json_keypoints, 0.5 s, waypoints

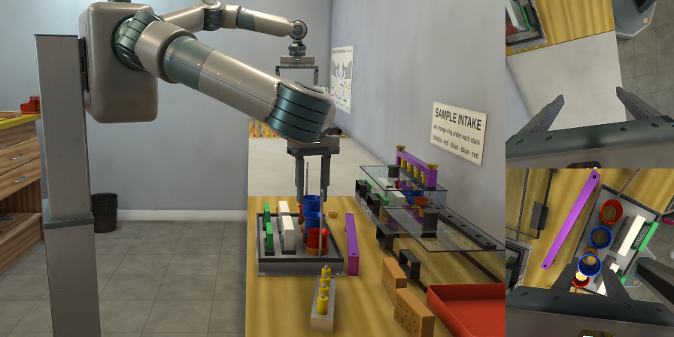R 477 -321 124, 0 0 -100, -99 15 0, 55. L 750 275 326, 0 0 -100, -89 46 0, 128. Base. Camera -164 -1388 483, 39 89 -22, 92 -40 0
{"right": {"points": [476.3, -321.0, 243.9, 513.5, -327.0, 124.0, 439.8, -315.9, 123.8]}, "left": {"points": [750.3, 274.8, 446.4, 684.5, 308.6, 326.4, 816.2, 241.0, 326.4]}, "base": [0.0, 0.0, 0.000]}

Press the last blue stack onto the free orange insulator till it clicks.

{"right": {"points": [475.8, -320.1, 242.2, 508.4, -325.3, 122.4, 444.6, -315.7, 122.0]}, "left": {"points": [749.6, 275.0, 447.1, 683.9, 308.7, 327.0, 815.6, 241.1, 327.2]}}
